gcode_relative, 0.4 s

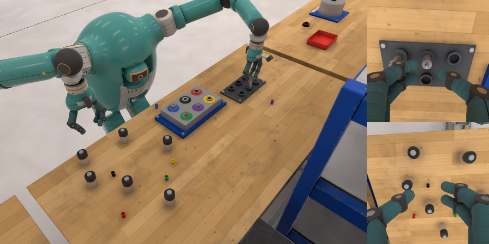R 379 -367 1070, -1 0 -100, -3 100 0, 40, tips 0 -29 146, 12 28 146, -12 28 146. L 498 374 949, -1 1 -100, 3 -100 -1, 29, tips 0 24 146, 12 -22 147, -12 -23 146. Base. Camera 1052 -603 1700, -52 50 -70, 71 71 -2

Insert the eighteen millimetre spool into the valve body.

T2 G91 G1 X0.2 Y0.4 Z-24.6 A0.0 B0.0 C0.0 S20.6
T2 M100 (thumb) 0.0 -2.4 0.0
T2 M100 (index) 0.0 1.9 0.0
T2 M100 (middle) 0.0 2.5 0.0
